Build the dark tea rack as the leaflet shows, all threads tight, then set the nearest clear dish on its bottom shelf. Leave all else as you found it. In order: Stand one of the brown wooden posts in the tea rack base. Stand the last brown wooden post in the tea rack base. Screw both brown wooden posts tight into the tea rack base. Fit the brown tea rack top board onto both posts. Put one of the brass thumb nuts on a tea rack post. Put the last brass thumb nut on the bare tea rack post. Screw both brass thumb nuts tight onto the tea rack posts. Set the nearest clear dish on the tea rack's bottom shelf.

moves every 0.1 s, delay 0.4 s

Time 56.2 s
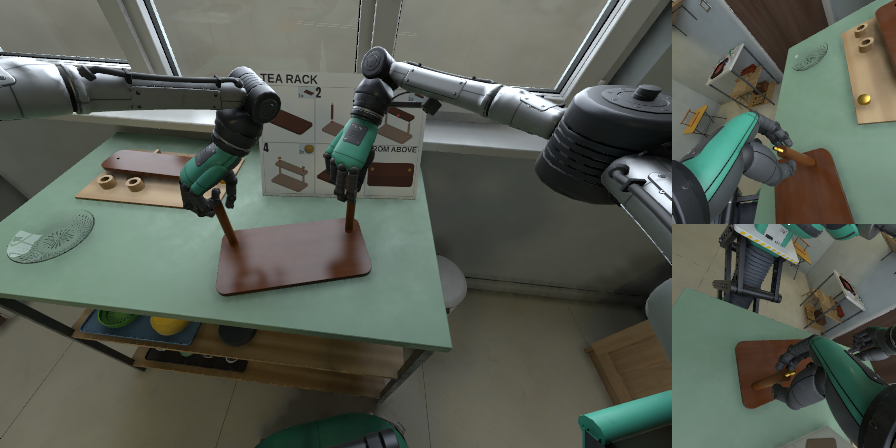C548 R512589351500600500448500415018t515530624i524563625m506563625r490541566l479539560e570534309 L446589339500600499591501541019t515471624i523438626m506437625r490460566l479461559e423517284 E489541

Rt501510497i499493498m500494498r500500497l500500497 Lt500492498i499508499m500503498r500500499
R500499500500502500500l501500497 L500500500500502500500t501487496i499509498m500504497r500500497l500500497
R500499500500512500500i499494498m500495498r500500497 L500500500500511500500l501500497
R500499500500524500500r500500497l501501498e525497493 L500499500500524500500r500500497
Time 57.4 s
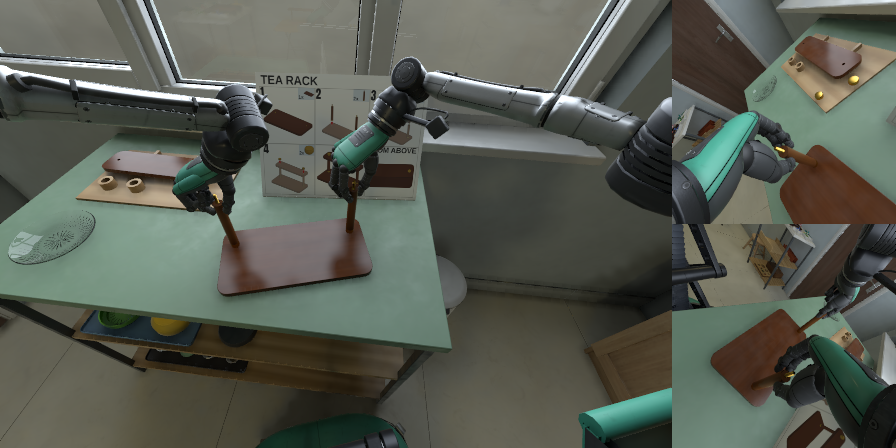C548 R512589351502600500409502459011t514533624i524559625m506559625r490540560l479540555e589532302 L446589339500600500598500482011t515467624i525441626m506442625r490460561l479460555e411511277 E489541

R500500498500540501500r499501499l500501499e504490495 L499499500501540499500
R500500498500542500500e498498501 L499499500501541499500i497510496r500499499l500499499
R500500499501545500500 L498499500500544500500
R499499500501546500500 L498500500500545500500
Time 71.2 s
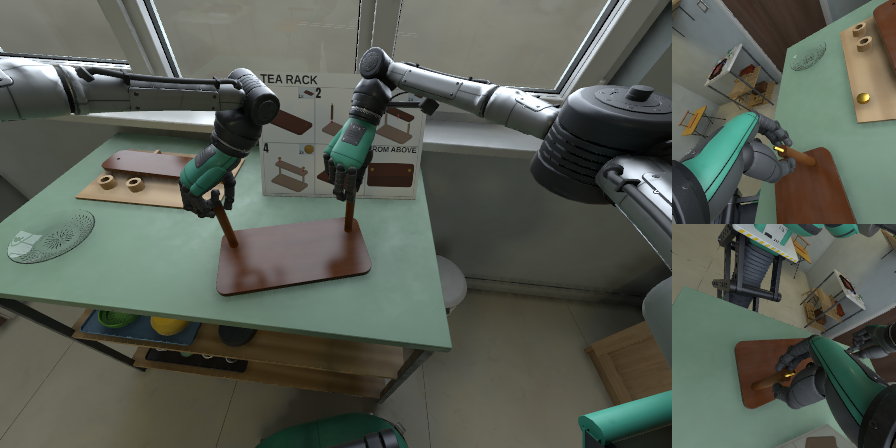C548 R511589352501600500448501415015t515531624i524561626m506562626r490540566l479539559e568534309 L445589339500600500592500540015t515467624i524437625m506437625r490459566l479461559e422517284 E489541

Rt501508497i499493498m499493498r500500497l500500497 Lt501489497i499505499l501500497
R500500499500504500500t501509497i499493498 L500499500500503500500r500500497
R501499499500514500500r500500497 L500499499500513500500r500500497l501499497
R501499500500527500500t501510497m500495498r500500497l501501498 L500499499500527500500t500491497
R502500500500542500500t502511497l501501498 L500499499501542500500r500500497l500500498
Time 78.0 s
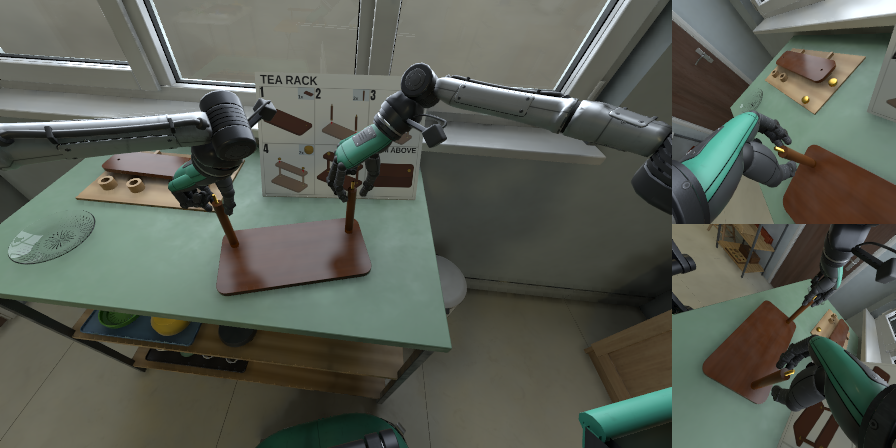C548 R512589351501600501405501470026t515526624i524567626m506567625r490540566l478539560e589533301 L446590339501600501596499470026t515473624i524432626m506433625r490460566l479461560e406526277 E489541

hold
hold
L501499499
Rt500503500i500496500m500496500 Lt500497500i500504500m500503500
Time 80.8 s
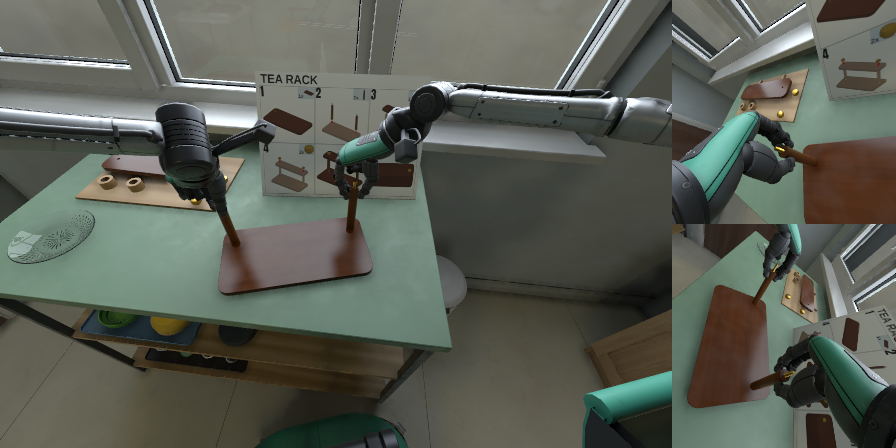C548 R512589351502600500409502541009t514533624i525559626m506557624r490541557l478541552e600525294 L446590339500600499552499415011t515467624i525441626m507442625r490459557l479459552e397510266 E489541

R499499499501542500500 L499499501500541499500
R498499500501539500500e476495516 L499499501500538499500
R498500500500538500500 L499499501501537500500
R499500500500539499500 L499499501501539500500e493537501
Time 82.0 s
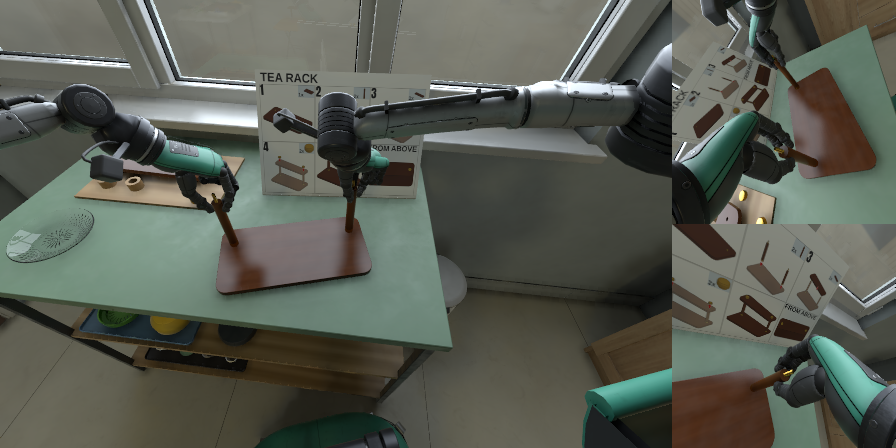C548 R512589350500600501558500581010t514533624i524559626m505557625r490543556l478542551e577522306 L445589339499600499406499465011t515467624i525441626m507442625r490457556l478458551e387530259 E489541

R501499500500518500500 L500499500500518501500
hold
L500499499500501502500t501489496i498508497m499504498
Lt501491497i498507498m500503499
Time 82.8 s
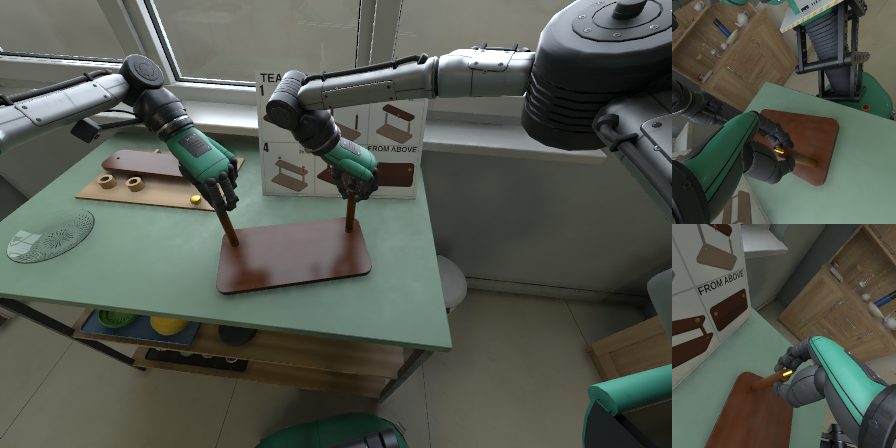C548 R512589350501600501600499503010t514533624i524559626m506556625r490543556l478542551e555518309 L445589340501600500415501553011t515467624i525441626m506442625r490457556l478458551e405534277 E489541

R500500501499489501500t500499500i499502500m500502500 L498499500500489500500t500501500i500499500m500499500
R500499500500478500500t500498500i499502500m500503500e510491498 L498500500500478500500t500502499i500499499m500498499
R500499500501464500500t500498500i500503500m500503500 L499500500500464500500t500503500i500498499m500498499
R500499500500454500500t500494500i500507500m500508500r500499502l500499501e528484494 L499499499500453500500t500506500i500493499m500493499r500501502l500501502
R500500499500449500500r500498504l500498504 L499499498501448500500t500504501i499493500m500493500r500502504
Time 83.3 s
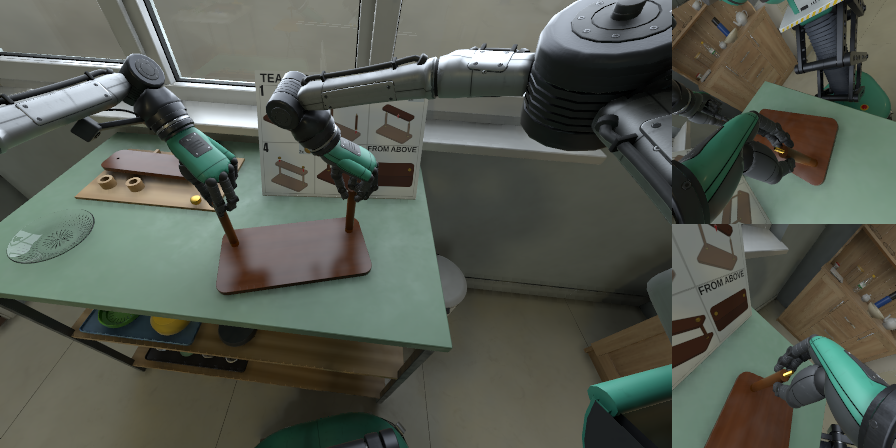C548 R512589350500600500600500505011t514532624i525560626m505557625r490543556l478542551e555518309 L445589340500600500415500553013t515468624i525440626m506441626r490457556l478458551e405534277 E489541

R500499499500448499500t501497500m501506500r500497505l501497504 L500499498501448499500i499495500r500501503l500502505e467491463
R501498500501449500500t501500500r500499506l501499505 L501498499501449499500i499499500m500499500r500501506l500501503
R502499500500451500500i500500499e542495485 L502499499501450499500i500501500
R502500500500454500500t500501500r500501504l500500503 L502499499501453499500i500501500m500501500r500500504l501500502
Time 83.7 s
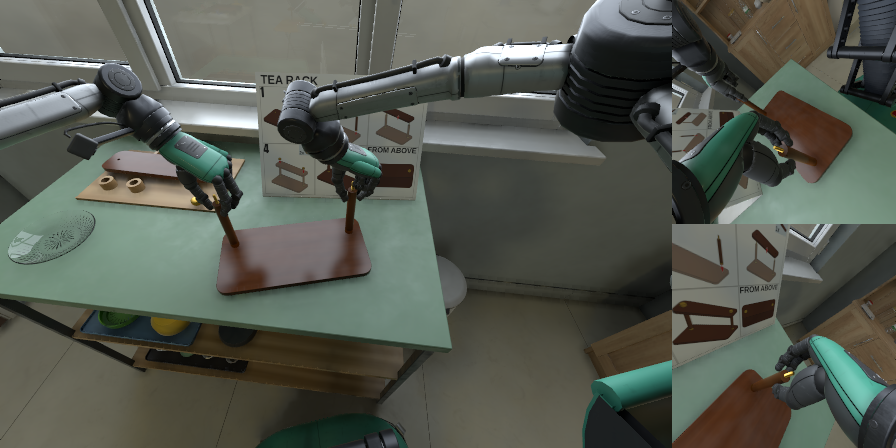C548 R512590351500600500588500548019t514528624i524564626m505561625r490543556l478542551e563514308 L445590340499600499401499510020t515471624i525436625m506437625r490457556l478459552e395534268 E489541

R501500500500457500500r500500502 L502499499501456499500r500500502
R501501500500458501500r500500502l500500502e534505484 L502500499501458499500r500500502e497494495
R501500501500457501500r500499501 L502499499501457499500l500500502e500506501
R501499502500457501500r500499501 L501499500500457500500
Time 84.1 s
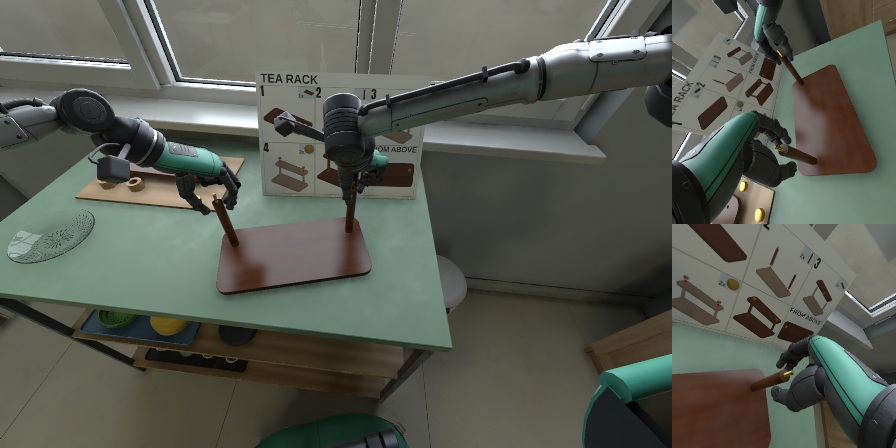C548 R512590350500600499534500594027t515526624i524568626m506567625r490541563l479539556e579511303 L444590340499600499418498442027t515474624i524432625m506432625r490459563l478460556e384529256 E489541

R501499502500459500500 L500499500500458500500r500501501
R501499502500461500500 L501499500501460500500l500500501
R501500501500463501500 L501500500500462500500
R500499502499464501500 L501500500500463500500
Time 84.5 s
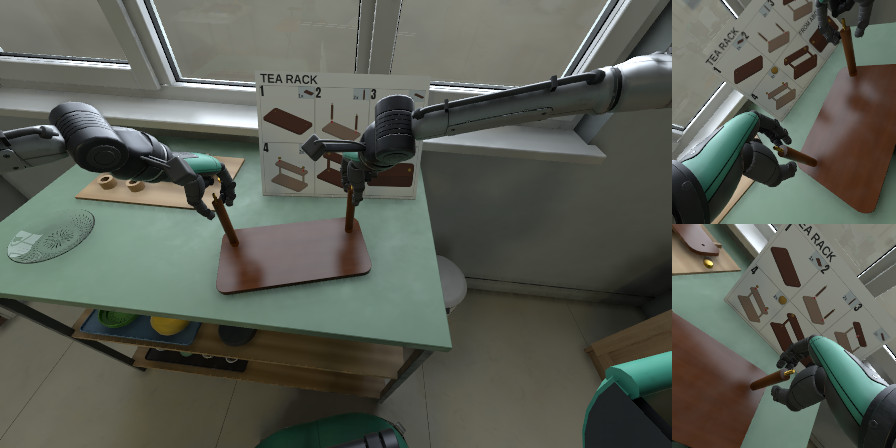C548 R511589350501600499474501596026t515526624i524568625m506567625r490541565l478539559e592512296 L445589339500600499466499406026t515474624i524432625m506433625r490459565l479461558e382526252 E489541

R500500502499464501500e507534502 L501500500499463501500
R500500501499466501500 L501500500499466501500
R502501501499470501500 L501501500499470501500
R499499501500478501500 L500500499499478500500
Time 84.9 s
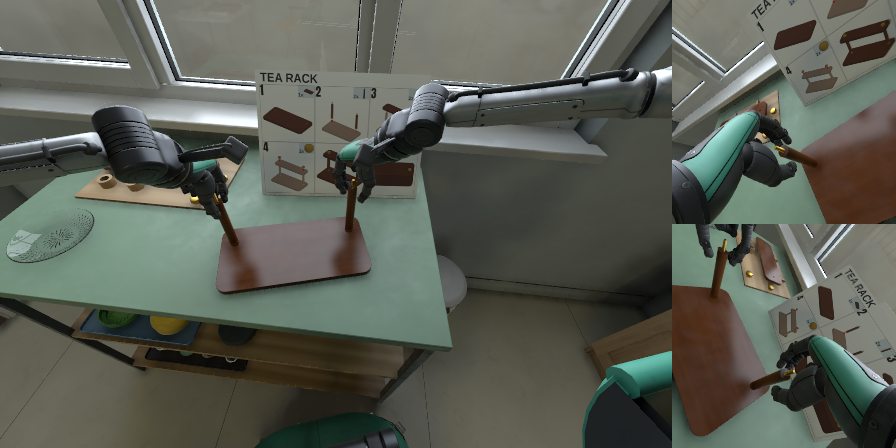C548 R512589350501600500426500567026t515526624i524568625m506567625r490540566l478539559e598515293 L445589339501600500522500402026t515474624i524432625m506433625r490460566l478461559e386527259 E489541

R499500499500489500500 L500500499499489500500
hold
hold
hold
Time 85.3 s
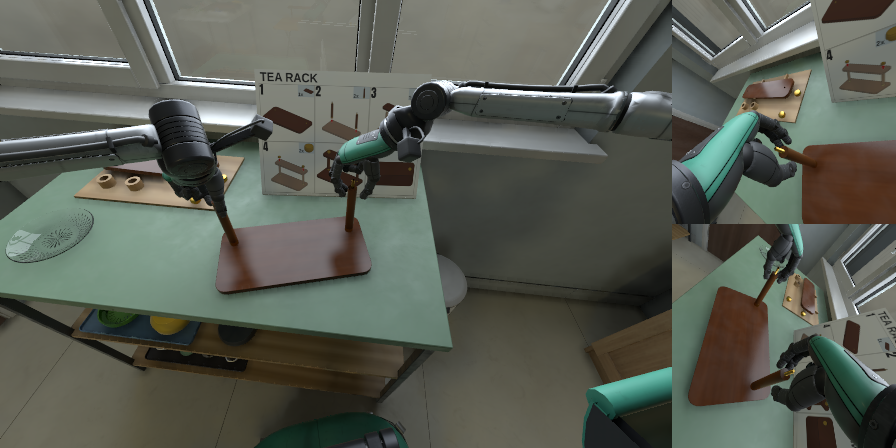C548 R512589351500600500404500527026t515526624i524568625m506567625r490540566l478539559e598525295 L445589339500600500564500423026t515474624i524432625m506433625r490460566l478461559e394528267 E489541

hold
hold
R500500501 L500500500
hold
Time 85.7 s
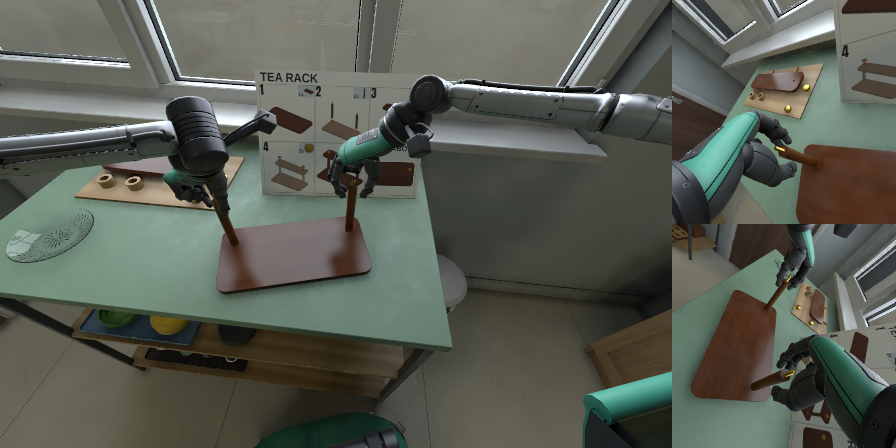C548 R512589351500600500401500517026t515526624i524568625m506567625r490540566l478539559e598526296 L445589339500600499571500430026t515474624i524432625m506433625r490460566l478461559e396528270 E489541

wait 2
R500500499t500505500i500497500m500496500 L500500500t500495500i500505500m500504500
hold
Rt500505500i500497500m500496500 Lt500495500i500505500m500504500
Rt500504500i500497500m500496500 Lt500495500i500505500m500504500
Rt500504500i500497500m500496500 Lt500495500i500505500m500504500
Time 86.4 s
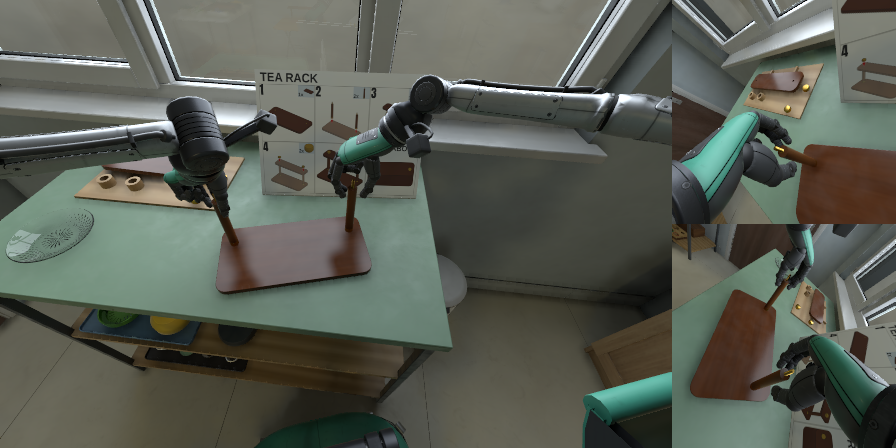C548 R512589351500600500402500517026t515526624i524568625m506567625r490540566l478539559e597526296 L445589339500600499571499430026t515474624i524432625m506433625r490460566l478461559e396528270 E489541

Rt500504500i500497500m500496500 Lt500495500i500506500m500504500
Rt500499500i500496500m500495500 Lt500499499i500502499m501500500
Rt500505498i499499499m500498499 Lt501489496i499506497m500504498r500500499l501500499
Rt501515495i499495498m499494497r500501498l501500498 Lt502480492i498510496m500508496r500500497l501500497
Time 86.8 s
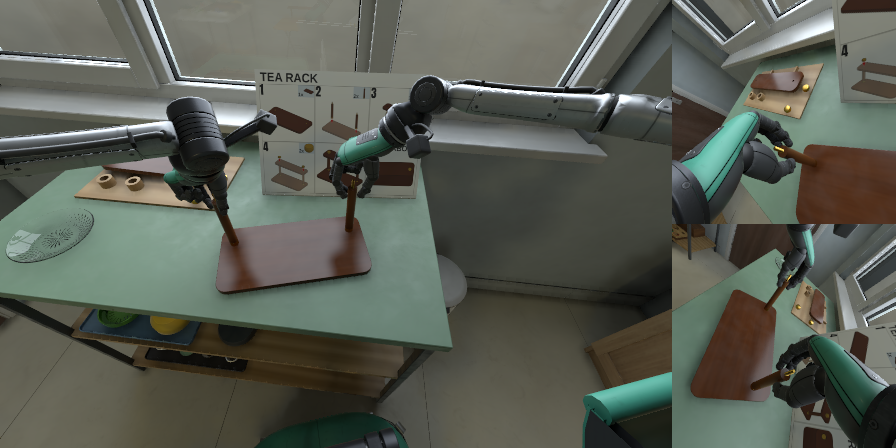C548 R512589351500600500402500517016t515532624i524564625m506562625r490540566l478539559e598526296 L445589339500600499571499430016t515468625i524438626m506438625r490460566l478461559e396528270 E489541

Rt503525491i498491497m499491495r500500497 Lt503473489i497513495m499511494
Rt503525490i498489497m499490495r500500497l501500497 Lt503475490m499511495r500500497
Ri498488496m500490495r500500497 Lr500500497l500500498
Ri498487496m500489495r500500497l500500498 Lr500500497l500500498
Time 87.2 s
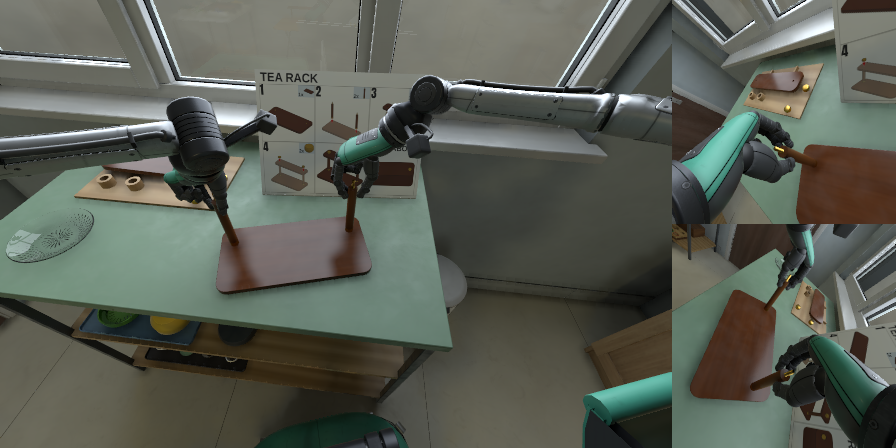C548 R512589351500600500402500517013t515533624i524562625m506559625r490540566l478539559e598526296 L446589339500600499571499430012t515467624i525440625m506440625r490460566l479461559e396528270 E489541

Rt502522491r500500497l500500498 Lr500500497l500499498
Rr500500497l500501498 Lr500500497l501499498
hold
R500499499r500501497l500501498 Lr500499498l500499498
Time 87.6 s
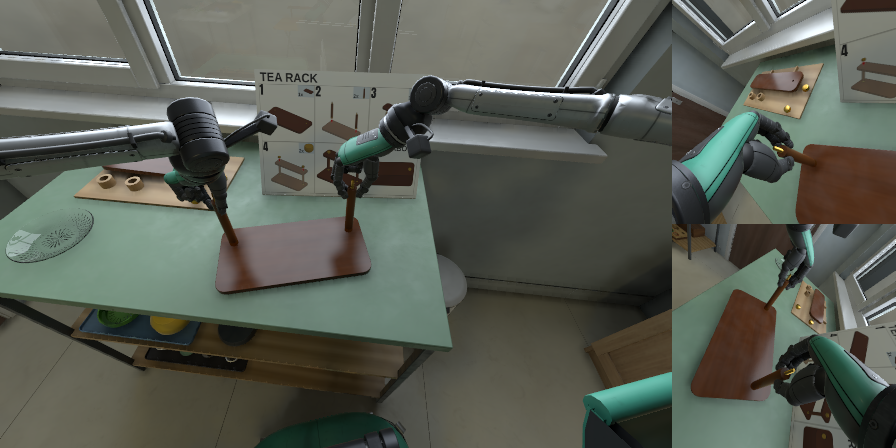C548 R512589351500600500402500517009t515536624i524562625m506559625r490540562l479540556e598527296 L445589339500600499571499430010t514465624i524441625m505440625r490460562l479460556e396528270 E489541

R499498499
hold
Rr499501499l500501498 Lr499499498l500499498
hold
hold
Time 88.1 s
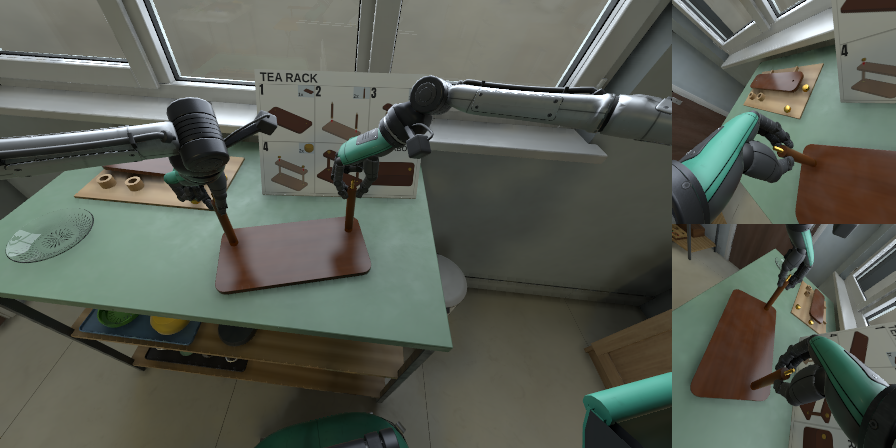C548 R512589351500600500402500517009t516536624i524562625m506559625r490540559l479540554e598527296 L445589339500600499571500430010t514465624i524441625m505440625r491460559l479460553e396528269 E489541

R500499499r500502499 L500499499t504476491r500498499
R500499499500501500500 L500499499500501500500
R500499499500506500500 L500498499500506500500e495496495
R500498499500512500500 L499498499500512500500
R500498499500516500500 L499499499500516500500
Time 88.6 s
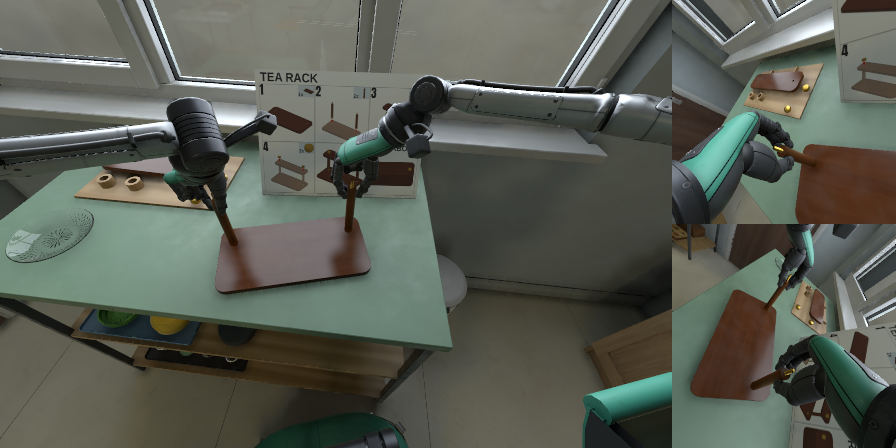C548 R512589351500600500402500517009t516536624i524562625m506559625r490542557l478542551e598526296 L445589339500600499571500430010t514465624i524441625m505440625r490459556l478458551e396528269 E489541

R500499499500517500500 L500499498500516500500
R500499499500517500500 L500499499500516500500
R500499499501516500500 L500499499501517500500i497514495
R500498499501516500500 L500499500501517500500e490497488
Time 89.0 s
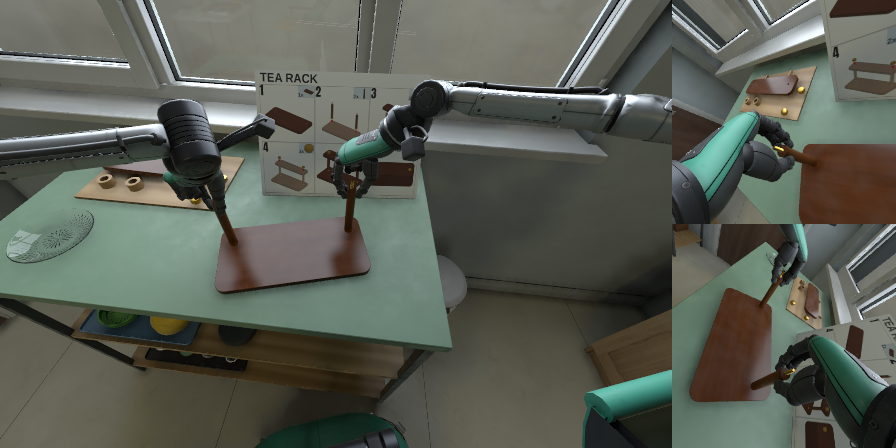C548 R511589350500600499404500528009t515536624i524562625m506559625r490543556l478542551e599526295 L445589339500600499563500422009t516465624i524440625m505440625r490457556l478458550e394527268 E489541

R500498499500516500500 L500499499500516500500
R500498499500516500500 L500498499500516500500t499478490i497515494
R500499499500516500500 L501499499500516500500
R499499500500512500500 L500499500500512500500
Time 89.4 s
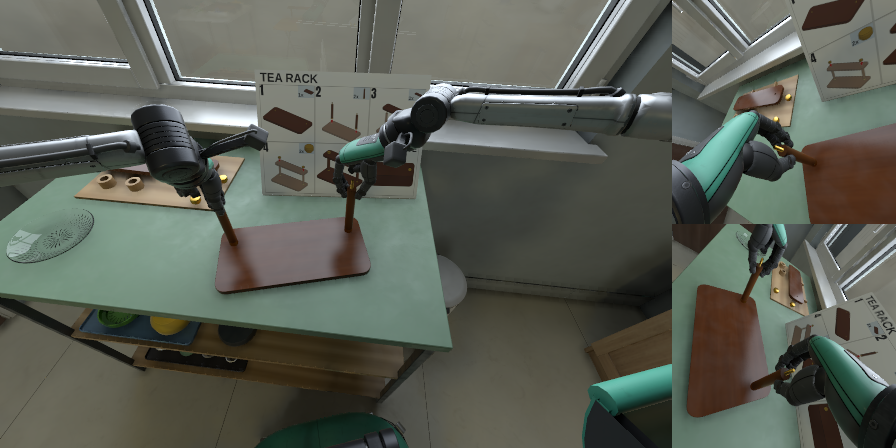C548 R512589350499600500413500550009t515536624i524562625m506559625r490543556l478542551e600523293 L445589339500600500543500410009t518464624i524440626m505441625r490457556l478458550e390528263 E489541

R500499499500498500500 L500499499500498500500
R500499499 L500499499t496478491
hold
hold
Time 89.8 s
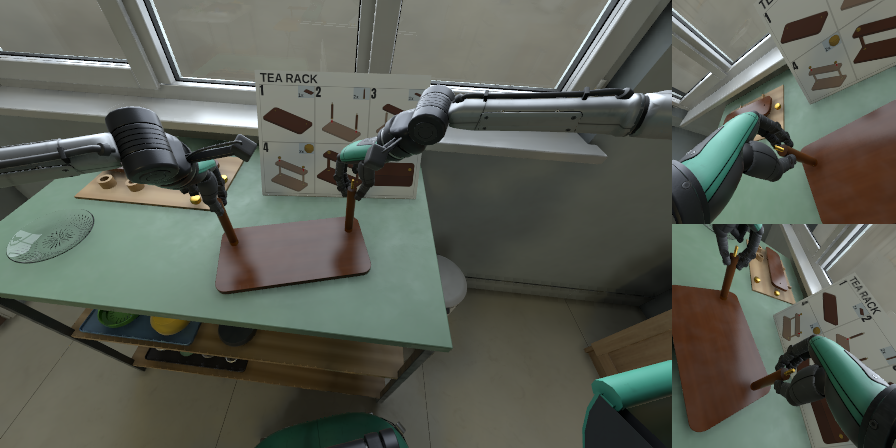C548 R512589350499600500426499568009t514536624i524561625m506559625r490543556l478542551e601521293 L445589339499600500522500403009t519464624i524439626m505441624r490457556l478458550e387527259 E489541

hold
L500499499500504500500
L500499500500509500500
L500499500500511500500
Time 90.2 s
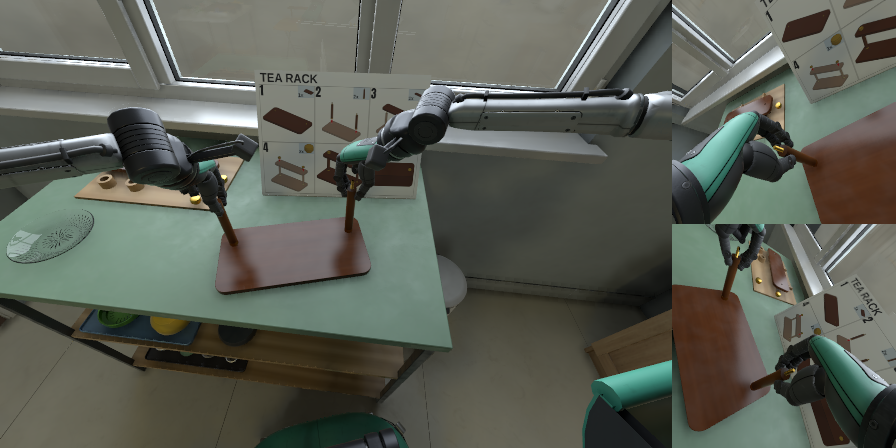C548 R512589350499600500424499564009t515536624i524562625m506559625r490543556l478542551e601521293 L445590339499600500526500404009t518465624i525440625m505441624r490457556l478458550e387528259 E489541

L500498499500511500500t495478491
L500498499500511500500
L500499499500511500500
L500499500500511499500
L500499499500510499500
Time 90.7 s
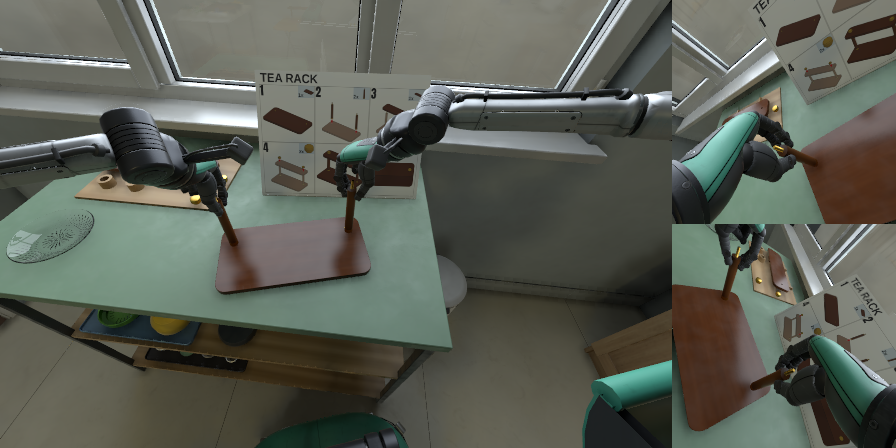C548 R512589350499600500424499564009t515536624i524562625m506559625r490543556l478542551e601522293 L445590339499600500519500402009t518465624i525440625m505442624r490457556l478458550e386528258 E489541

L500498499500507500500t494478491
hold
hold
Ri497487495 Lt493478491
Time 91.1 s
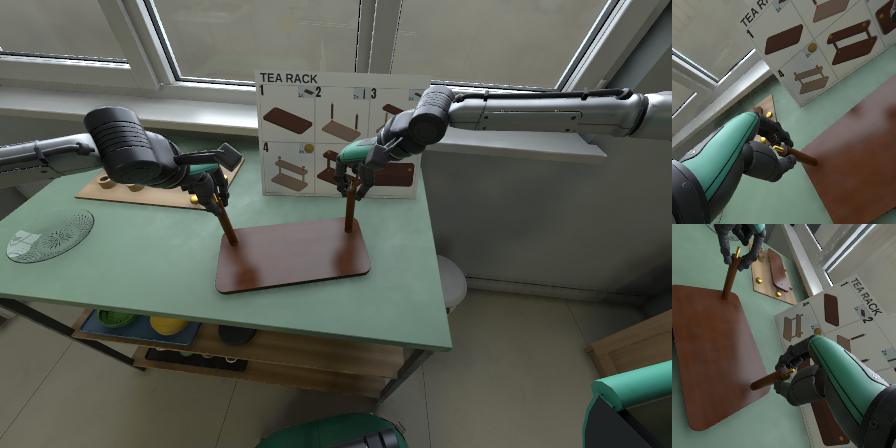C548 R512589350499600500424499564009t515536624i524562625m506559625r490543556l478542551e601522293 L445590339499600499503499400009t518465624i524440625m505442624r490457556l478458550e384528256 E489541

hold
hold
Lt492478491
hold
hold
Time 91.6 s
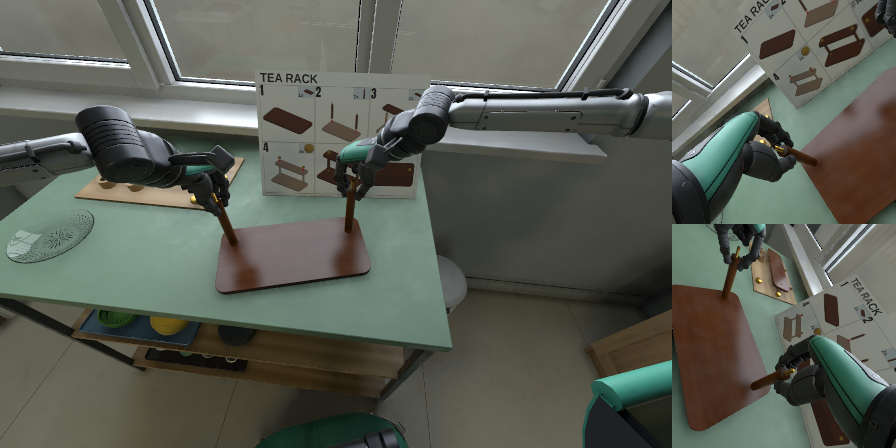C548 R512589350499600500424499564009t515536624i524562625m506559625r490543556l478542551e601521293 L445589339499600499497499400009t518465624i524440625m505442624r490457556l478458550e384529255 E489541

L501499499500505500500e499496498
L501499499500509500500
hold
L500499499500503499500t512488497i498509498m501502500
Lt513489497i499504499m500503499
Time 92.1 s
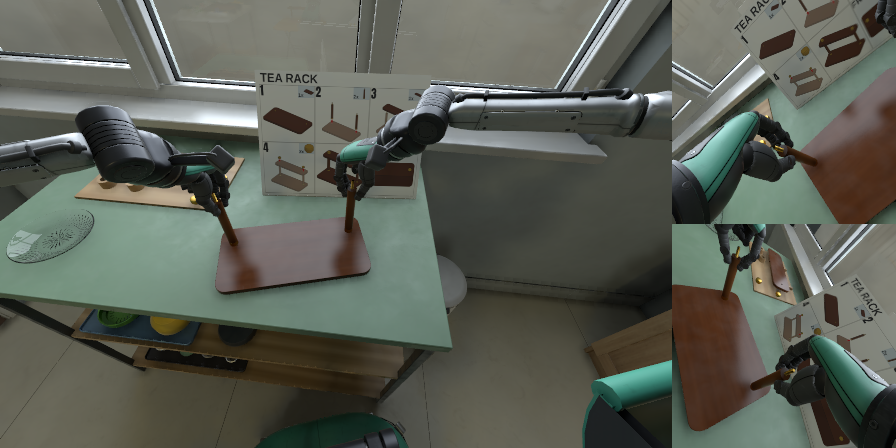C548 R512589350499600500424499564009t515536624i523562625m506559625r490543556l478542551e601521293 L445589339499600499497499400009t514465624i524440625m505442624r490457556l478458550e384529255 E489541

Lt510497500i501497502m500502500
L501500499t507497500m500504499
R500496499t503513496i499493498m500494498 L501497499t506499500i500497501m500503499r500500501l500500501
R500490499t500501500i500499500m500499500 L501492499t505507502i501492502m500497500r500501502l500501502
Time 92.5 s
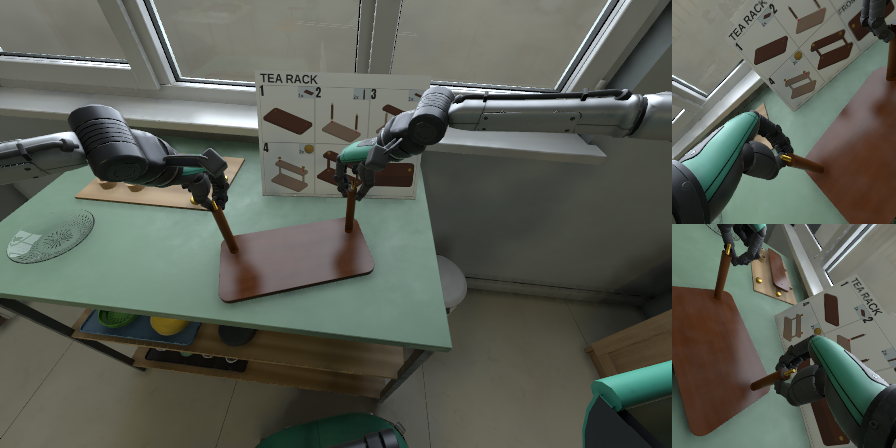C548 R512590350499600500424499564009t514536624i523561625m506559625r490543556l478542551e601522293 L445589339500600500489500401000t507455620i522452622m506444624r490457556l478458550e383528254 E489541

R499481500t500499500i500501500m500501500 L501484499t504517503i501485503m500490501r500502505l500501504
R499471500t500499500i500502500m500502500 L500474499t503520503i502483502m500487501r500502508l501503508
R500469499t500499499i500502499m500502499 L500471499t501518502i500488501
R501477498t501495500i500505500m500505500r500499502l500499501 L500477499t500509500
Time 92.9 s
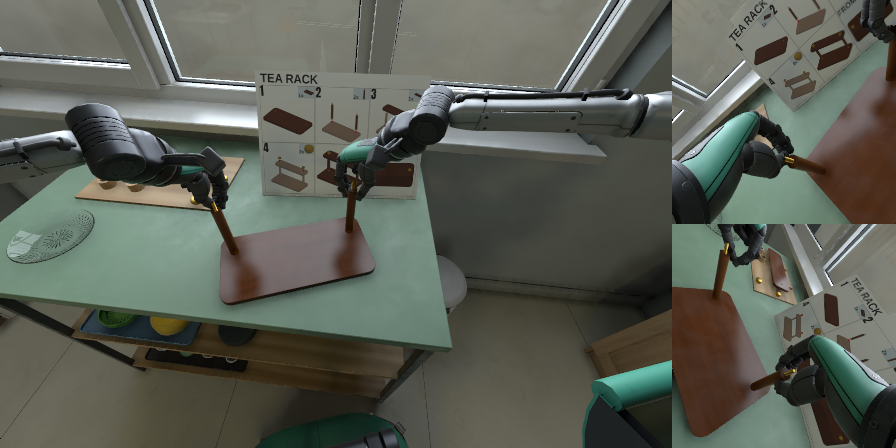C548 R512589350499600500423500564010t514535624i524561625m506559625r490543556l478542551e601522293 L445589339500600499488499401000t511455621i523449623m506443624r490457556l478458551e383528253 E489541

R501486499t501491500i500508500m500508500r500497503l500498504 L500486500t500503500r500500502
R500493500i500505500r500496505l501498506 L500494500500500500500t500499500r500500502
R500497501i500502500m500505500r500499506l500500504 L499497501
Rr500500505l500500502 L500498500
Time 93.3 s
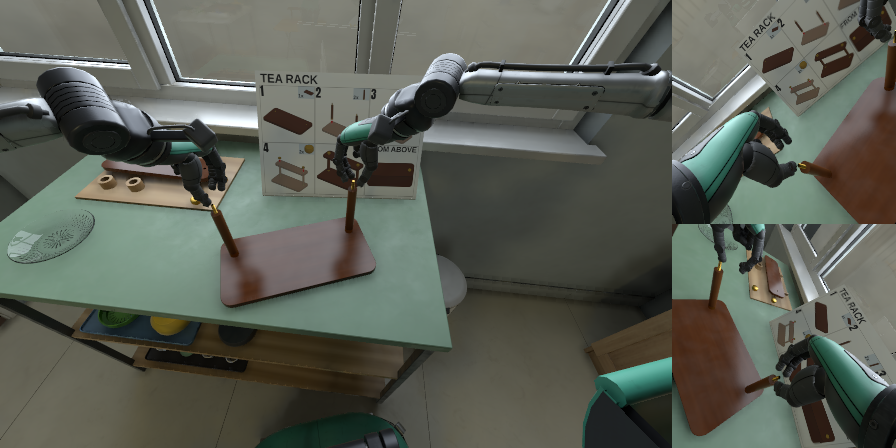C548 R511579350499600501424499564014t513533624i524563625m506561625r490543556l478542551e602519292 L445579339500600500489500401029t515475624i524431626m506431625r490460564l479461559e383525253 E489541

Rt501499500l500500502
Rr500500502
Rr500500502
Rr500500502l501500502
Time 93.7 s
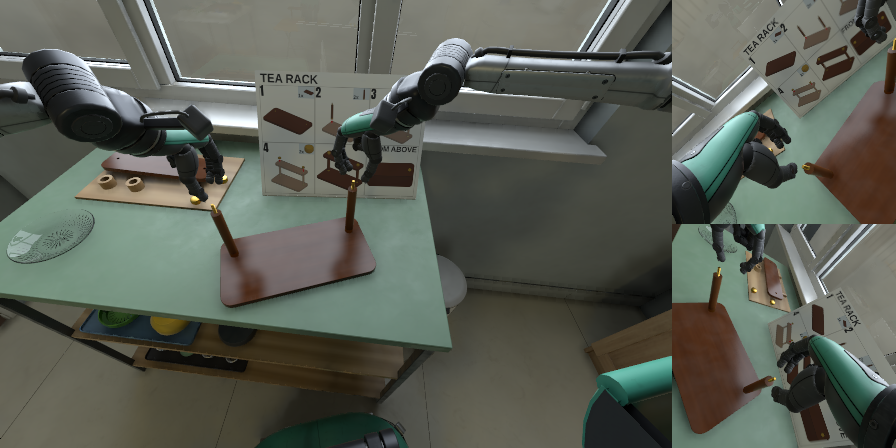C548 R512576350499600500424499564029t514525624i524569625m506569625r490540562l478540556e602518291 L445577339500600500489500401030t515476624i523430626m506430625r490460566l479461559e383524253 E489541

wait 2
Rl500499501
L499500500
L499501500
hold
L500500500
hold
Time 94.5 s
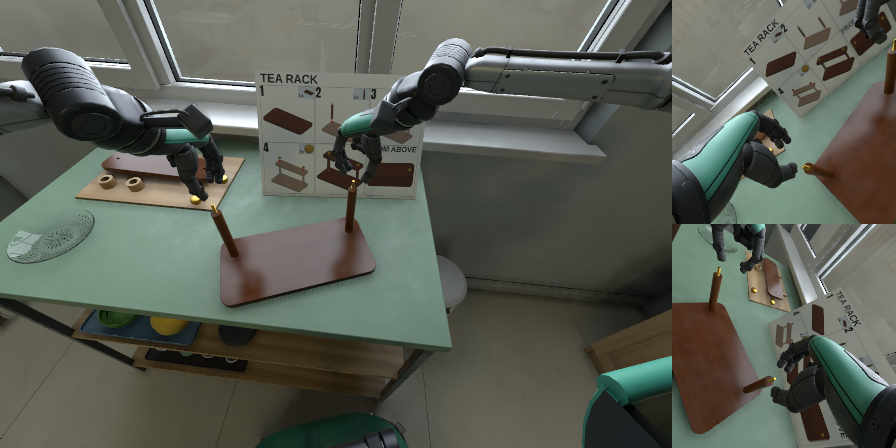C548 R512576350499600500424499564030t515524624i524569625m506569625r490540566l479539559e602518291 L445576339500600500489500401030t515476624i523430626m506430625r490460566l479461559e383524253 E489541

hold
R500499500500499499500 L500499499500498500500
R500499500500498499500 L501499499500496500500
R499499500500497500500 L501499498500492500500
R500500500500495500500 L501500497500489500500e503495504
R500500500500492500500e499500501 L502500496500485500500
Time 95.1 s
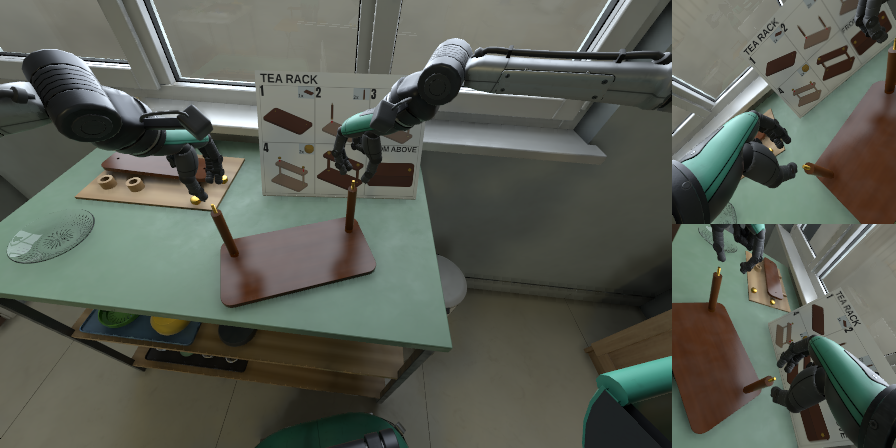C548 R512576350499600500424499564030t515524624i524569625m506569625r490540566l478539560e602518291 L445577339500600500489500401030t515476624i523430626m506430625r490460566l479461559e383524253 E489541

R500500500500490500500 L502499496500483500500
R499499500500489500500 L502498496501482500500
R499501500500489500500 L501501495500482500500
R499500500500488500500 L502500495500482500500
